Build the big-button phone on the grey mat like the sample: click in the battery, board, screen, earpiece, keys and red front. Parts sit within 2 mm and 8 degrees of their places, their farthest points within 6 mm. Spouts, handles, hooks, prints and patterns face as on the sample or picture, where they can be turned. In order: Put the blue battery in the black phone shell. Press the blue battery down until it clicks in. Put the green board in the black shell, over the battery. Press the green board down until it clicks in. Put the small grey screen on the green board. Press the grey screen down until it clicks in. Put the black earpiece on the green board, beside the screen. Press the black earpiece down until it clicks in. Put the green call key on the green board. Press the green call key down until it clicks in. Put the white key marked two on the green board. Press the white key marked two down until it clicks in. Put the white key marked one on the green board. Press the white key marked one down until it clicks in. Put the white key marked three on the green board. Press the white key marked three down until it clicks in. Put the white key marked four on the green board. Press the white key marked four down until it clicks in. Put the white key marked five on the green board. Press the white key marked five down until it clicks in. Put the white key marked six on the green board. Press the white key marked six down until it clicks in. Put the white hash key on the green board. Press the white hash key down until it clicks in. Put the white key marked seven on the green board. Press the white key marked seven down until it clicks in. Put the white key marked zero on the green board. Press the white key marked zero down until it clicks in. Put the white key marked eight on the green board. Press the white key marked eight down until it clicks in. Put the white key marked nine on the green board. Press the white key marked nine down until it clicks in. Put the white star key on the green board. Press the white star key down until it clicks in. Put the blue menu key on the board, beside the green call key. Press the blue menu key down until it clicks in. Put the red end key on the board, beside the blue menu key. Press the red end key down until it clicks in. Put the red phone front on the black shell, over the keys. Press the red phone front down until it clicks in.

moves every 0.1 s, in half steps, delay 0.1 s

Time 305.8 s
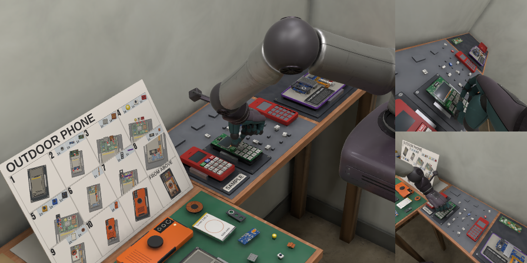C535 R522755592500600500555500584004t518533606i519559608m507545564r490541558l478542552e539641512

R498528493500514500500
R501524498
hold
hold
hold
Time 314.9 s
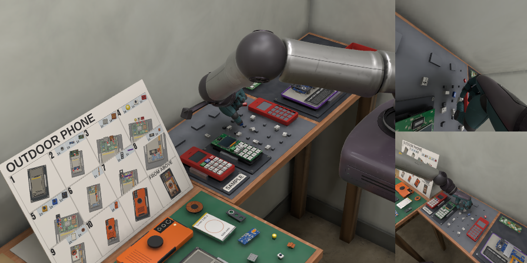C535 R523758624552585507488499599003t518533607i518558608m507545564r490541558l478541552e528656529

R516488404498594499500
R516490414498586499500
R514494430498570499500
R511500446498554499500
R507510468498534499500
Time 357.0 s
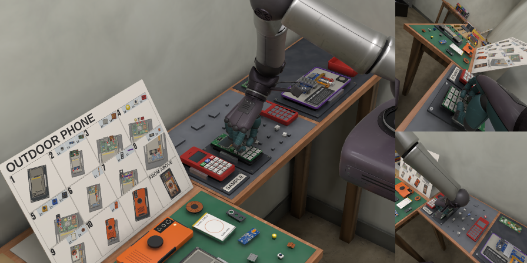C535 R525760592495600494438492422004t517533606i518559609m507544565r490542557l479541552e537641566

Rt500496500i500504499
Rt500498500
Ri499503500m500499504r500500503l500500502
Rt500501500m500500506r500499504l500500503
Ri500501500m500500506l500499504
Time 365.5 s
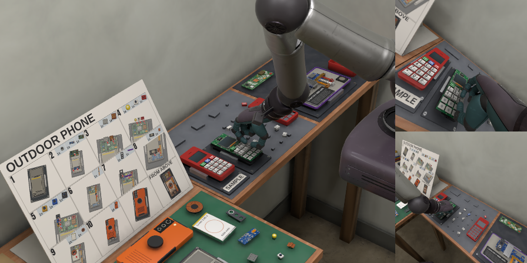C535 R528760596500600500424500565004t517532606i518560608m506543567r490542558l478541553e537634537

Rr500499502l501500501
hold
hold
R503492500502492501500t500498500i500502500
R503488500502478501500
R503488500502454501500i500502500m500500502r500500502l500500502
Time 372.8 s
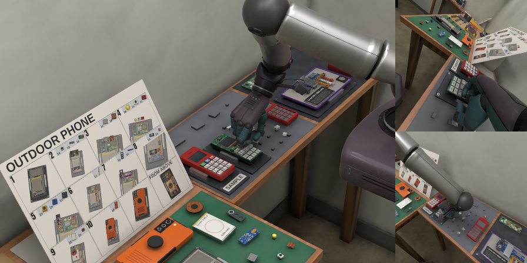C535 R529761600498600499431498428007t518531607i519561602m507544574r490541566l478539560e533649564

Ri498504508
Ri498505509
Ri498506510
R508520503t500502500i499502508
R508506503i499501506
R511490506505504496500t500502499i499503504e500492487
R519478517505526496500t500504498i499501502m500500497r500500497l501501498e506480492
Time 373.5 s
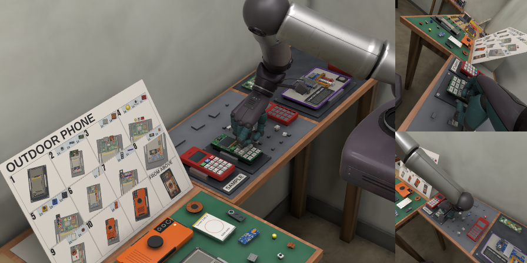C535 R530761600499600498431498428005t518532607i518561605m507544574r490541566l478539560e533648563

R527470531504554498500t500504498i500499500e513470500
R536476542500580500500m500500497r500500497l501500497e517470513
R542492550500596500500t500502500i500498500m500500497r500500497l500500498e517478521
R546508555500602500500t500498501i500501501m500500503r500500503l500499502e513486523
R547512554502604501500t500500501i500498500m500500501r500500501l500500501e509490517
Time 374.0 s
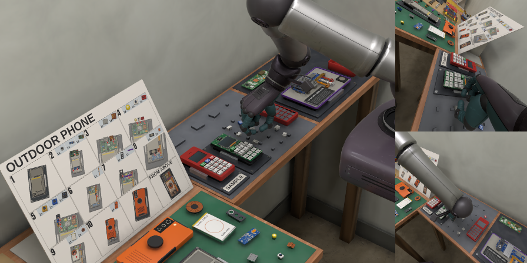C535 R535757607500600500407500462001t518536605i518561606m507544570r490541562l479539557e535643565

R547512554502604501500t500497501i500500501m500499503r500500502l500500502e507492510
R545512553500604500500m499500502r500500502l500500501e503494502
R544514551500600500500
R540514546501592498500l500500501
R532516537501574498500
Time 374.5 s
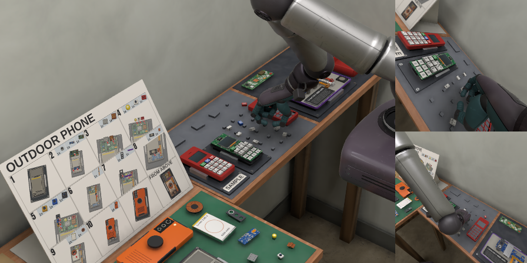C535 R545760619500600500408500539003t518534606i518561608m506543574r490540566l479539559e537642567

R525520527501554498500
R513524515502530501500
R508526506e484532501
R503518502
hold
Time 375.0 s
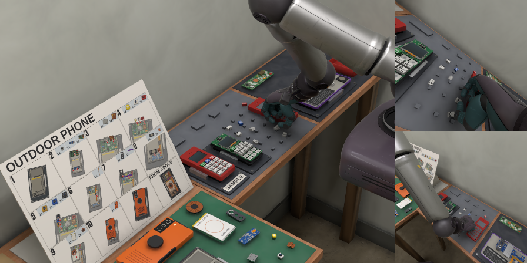C535 R549765624500600500429500571004t518534606i518561608m506543574r490540566l478539559e535645567

R500502500
hold
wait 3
Rt500505500i500495500
hold
Ri501495500
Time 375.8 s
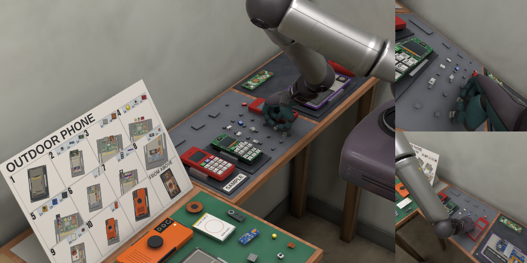C535 R549766624500600500429500571000t518536606i518559608m506543574r490540566l478539559e535646567

Rt500497500i500499500
Rt500500499i500497498m500500499r500500499l500500499
Rt500502498i500496498m501500497r500500497l501500497
R501490498i501496498
R499474494m500500497r500500497
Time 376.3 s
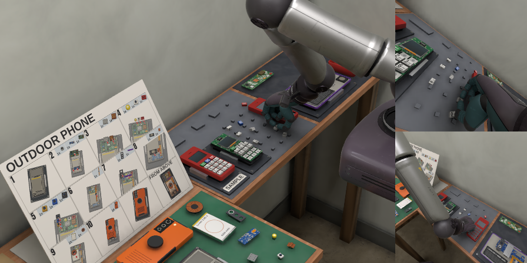C535 R549766624500600500429500571000t517535606i518557608m506543573r490540565l479539558e535646567

R490462474500498500500t501504498m500500497r500500497l500500498
R474460439500496500500m500500497l500500498e507450432
R458466407500494500500m500500497r500500497l500500498e504450402
R448472387500492500500m500500497r500500497l500501498e506456384
R447478386500492500500e512460383
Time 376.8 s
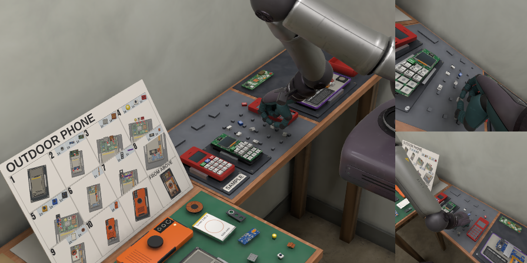C535 R544759613500600501427500569000t518535606i519557608m507543568r490540560l479539555e537636552

R452484392498492499500m500501498r499501498l500501498e519466391
R461492412
R473502436500496500500
R485514463m500500499r500502499l500501500
R493522482
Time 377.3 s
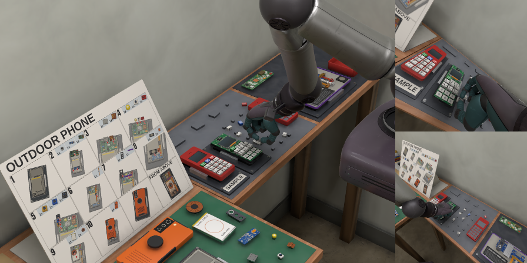C535 R535756594500600500425500566000t518535606i519557608m507544565r490541558l478541552e539631535

R499522494
hold
hold
hold
hold
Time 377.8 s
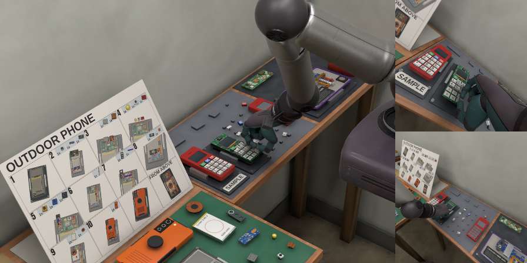C535 R534760592500600501424500565000t518535606i519557608m507544564r490543557l478541552e537635533

hold
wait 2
R503500500500502500500
R503500500500506500500
hold
hold
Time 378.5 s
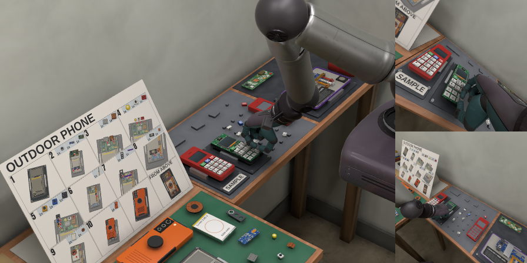C535 R534760592501600501426500567000t518535606i519557608m507544564r490543557l478541552e537635532

hold
Rt500503499
Rt500501500i500499500
Rt500499500i500501500
Rt500497500i500503500
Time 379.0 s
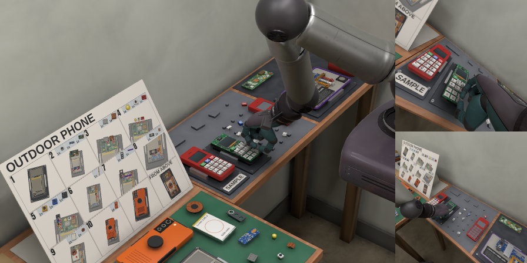C535 R534760592500600501426500567000t518535606i519557608m507544564r490543557l478541552e537635532

hold
Rt500499500i499503500m500499504r500498503l500498502
Rm500500506r500498504l500498503
Rm500499507r500500504l500499502
Ri500501500m500500506r500500504l501500502
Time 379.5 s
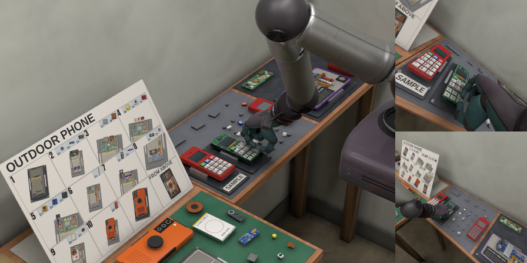C535 R534760592501600501426500567004t518533606i518561608m507543570r490541561l478540555e537635532

Rm500500503r500501503
Rm500500502r500500502l500500502
Rm500500501r500500502l500500502
R503498500
R503494500l500500502
R504490498r500499501
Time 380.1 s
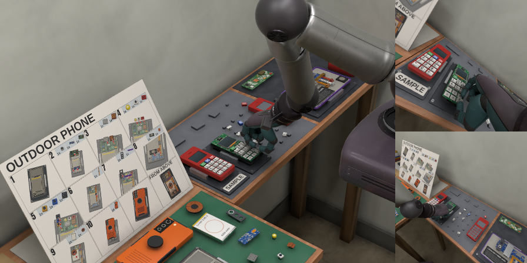C535 R534760592500600501426500567004t518533606i518561608m507543574r490541565l478540558e537635532

R518490493
R530496488r500499501l501500501
R529504489
R518512493l501499501
R508518496
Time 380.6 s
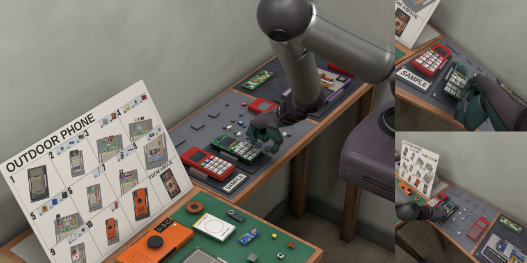C535 R538759590500600501426500567004t518533606i518561608m507543574r490540566l479540560e538635531

R504522498
R505526496e481534498
R506530495e481538498
R509528495i499501505e484532501
Re487526500
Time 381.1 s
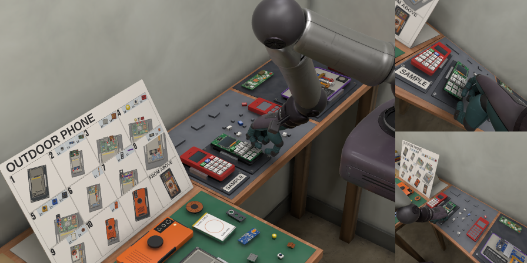C535 R537761591498600501426498568003t518533606i519560603m507543574r490540566l479539560e535638531

Ri499502508
R509524495496498495500i498503509
Rt500499500i498503510
Ri498504511
Ri498505511
R510524493
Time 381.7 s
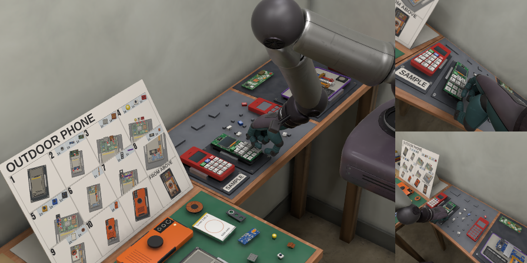C535 R537761591497600501426497567003t518533606i519558604m507543574r490540566l479539560e535638532

R510512493
R509496495499502492500i498506509
R505478509501520488500
R501466528504544488500
R495472549508570486500i499505503
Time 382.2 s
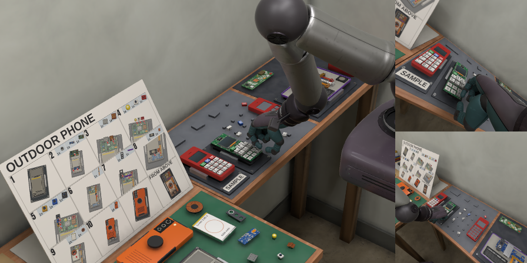C535 R538759590500600501428499570004t518533606i518560611m507543574r490540566l479539560e537635530

R490486558511586483500i501499496
R488502561509596479500i501497494
R485508562507598478500
R486510565504600478500e461570495
R486510567501600478500e453574532
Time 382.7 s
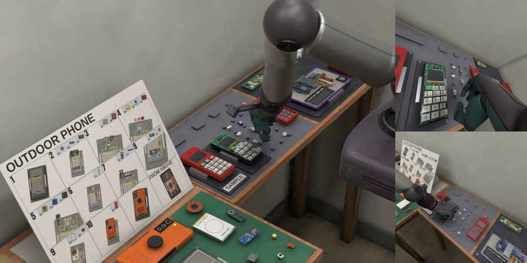C535 R536757603515599503482500598005t518532606i518562609m507543574r490540566l479539560e539636521

R488508571497600478500e450576572
R490508573494598478500e450578601
R492508567490592480500e459576615
R495510556489580484500e471568619
R498516542491562488500
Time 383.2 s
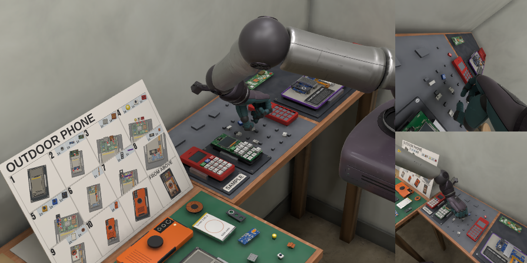C535 R533759618526595484553499585005t518532606i518561608m507543574r490540566l479539560e529652536

R501522528493542492500
R501526516495522496500
R502526507
hold
R504508501
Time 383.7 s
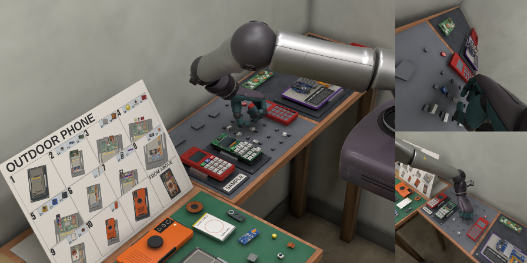C535 R533764623525593472577499564005t518532606i518561608m507543574r490540566l479539560e526662552

hold
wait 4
R502498501
R502500501499502502500
R502506501
R502512501
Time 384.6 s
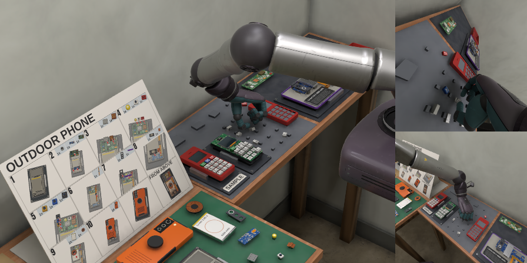C535 R533764623525593472577499564005t518532606i518561608m507543574r490540566l479539560e526663552

R501512498
hold
hold
R502500501
hold
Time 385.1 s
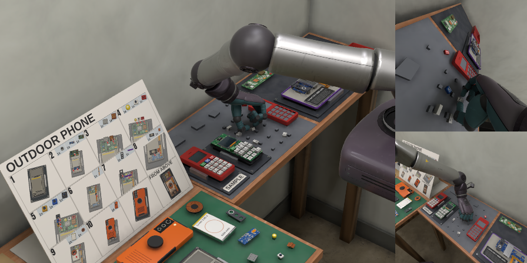C535 R532766623524593471577500564005t518532606i518561608m507543574r490540566l479539560e526664553

Rt500504500i501494499
hold
Ri501495500
Ri500495500
Rt500499499i500498499r500500499l500500499
Rt500502497i500497497m500500497r500500497l500500497
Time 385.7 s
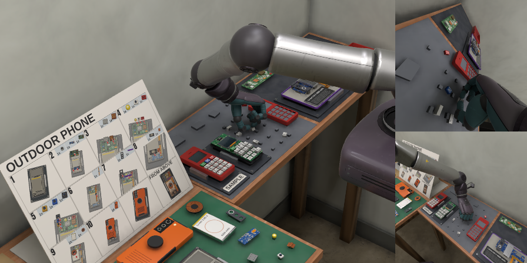C535 R532766624524593471577500564000t518534607i518556609m507543574r490540566l479539560e526664553

R503496500l501500497
R503484500503500502500t500505498i500496499m500500497r500500497
R504474501511500509500i501496499m500500497r500500497l501500497
R510472503529500525500m500500497r500500497
R516480505546500538500m500500497r500500497
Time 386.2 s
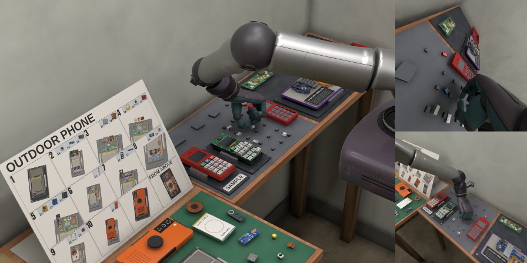C535 R532764624521594475577500564000t517535606i519556608m507543570r490540562l479539556e526662551

R518490503553500546500i501495497m500500497r500501497l500501498
R518498503551500542500
R515508504537500531500
R509518505524500518500m500501498r499501499l500501499
R505524504
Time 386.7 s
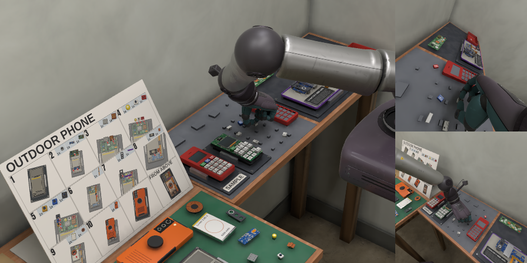C535 R534764626493599509577500563000t517535606i519556608m507544566r490541559l479540553e527657534

R502524501
R503516500t501504498r500501499
hold
hold
hold
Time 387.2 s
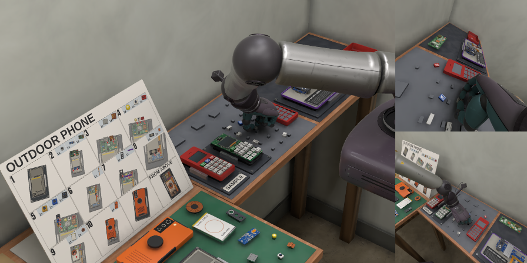C535 R535767626492599511577500563000t518535606i519556608m507544565r490542558l479541553e527660533

Rt500503499i500497498
Rt500501500i500499500
Rt500499500i500501500
Rt500497500i500504500
Rt500496500
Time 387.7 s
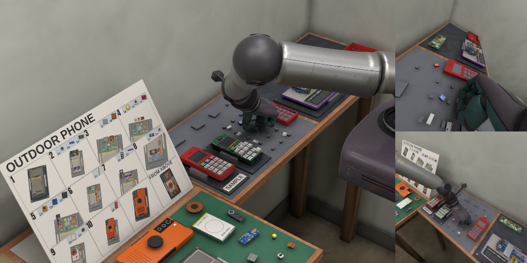C535 R535767626492599511577499563001t518534606i519556608m507544565r490542558l479541553e527660533

Rt500499500i499504500m500499504r500499503l500499502
Rm500500506r500497503l500499504
R502494501m500500506r500499506l500499503
R502488501m499500505
R502480501498500499500m499500502l500500502
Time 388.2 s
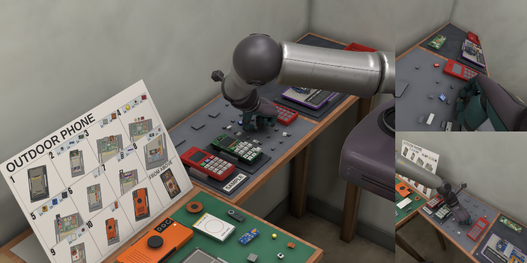C535 R534767626492599511577500563005t518533606i518561608m507544571r490540562l478540556e527660533

R503474500495500496500m500500502r500500502
R500478500492500494500m500500502r500500502
R500486500489500491500l501500502
R499498502486500489500
R502506501486500489500
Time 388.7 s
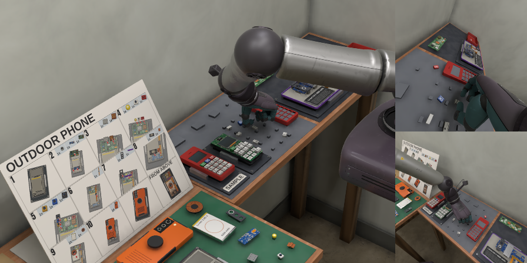C535 R534763626497600505577500564005t518533606i518561608m506543574r490540566l479540559e527656536

R502514501489500491500
R503520500
hold
R503508500
hold
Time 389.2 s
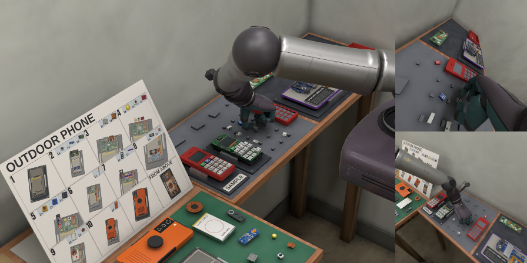C535 R534766626501600500577500564005t518533606i518561608m506543574r490540566l479540559e527658539

hold
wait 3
R503500500500496500500
R503502500500490500500
R503504500500488500500
R503504500500490503500
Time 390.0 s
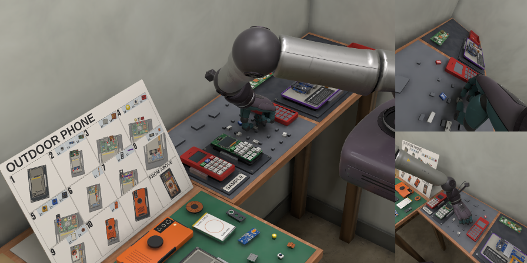C535 R534767626501600500576500565005t518533606i518561608m506543574r490540566l479540559e527658539

hold
R503500500500496500500
R502500501500498500500
hold
hold
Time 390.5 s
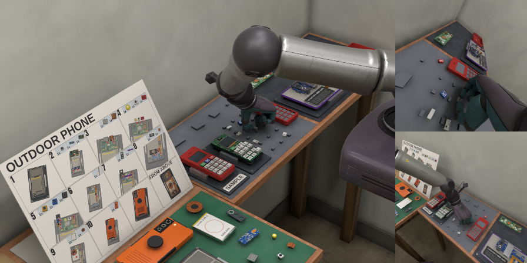C535 R534767626500600500572500569005t518533606i518561608m506543574r490540566l479540559e527658538

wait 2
Rt500505500i501495500
hold
Ri501494500
Rt500499500
Rt500499499i500497498
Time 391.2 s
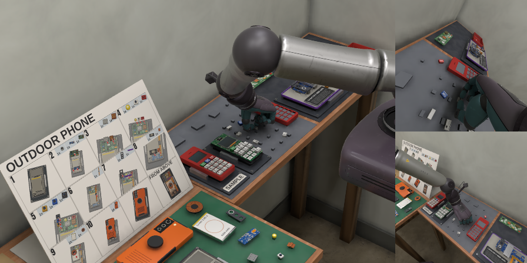C535 R534767626500600500572500569000t518536607i519557609m506543574r490540566l479540559e527658538

R503500500t500502498i500496497m500500497r500500497l500500498
R503490500
R503474500t501505498i501496499m500500497r500500497l501500497
R501458488500486500500m500500497r500500497
R496452469500462500500m500500497r500500497l501501498
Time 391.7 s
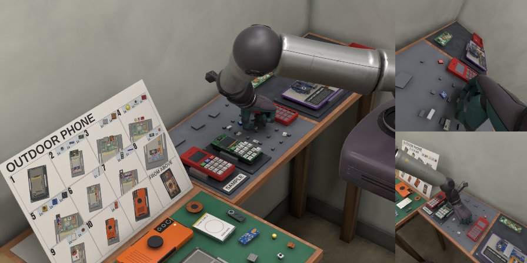C535 R534766626500600500572500569000t517534607i519556608m506543571r490540563l479540557e527657538

R490456447500436500500i500496498m500500497r500500497l500500498
R488468430500416500500
R487480422500404500500m500500497r500501498l500500498
R484486419500400500500
R484486419500398500500
